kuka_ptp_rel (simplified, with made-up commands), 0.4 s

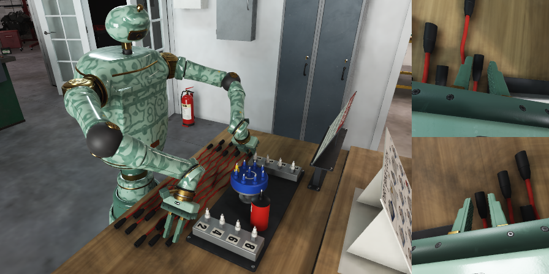R joints 94 34 -125 93 103 -105 12, 464 -324 26, -2 -58 -82, -100 3 1, 27. L joints 81 33 -105 93 95 -119 13, 486 281 26, 10 56 -82, 99 -10 5, 27. Torso joints 338. Base. Camera 897 -833 709, -45 77 -46, 87 50 -2

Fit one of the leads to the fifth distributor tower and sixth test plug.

R: PTP_REL {A1 -1.66, A2 -0.70, A3 0.13, A4 -1.73, A5 -1.23, A6 1.10, A7 -0.63}
L: PTP_REL {A1 -1.40, A2 -0.73, A3 0.10, A4 -1.96, A5 -1.84, A6 1.59, A7 -1.33}
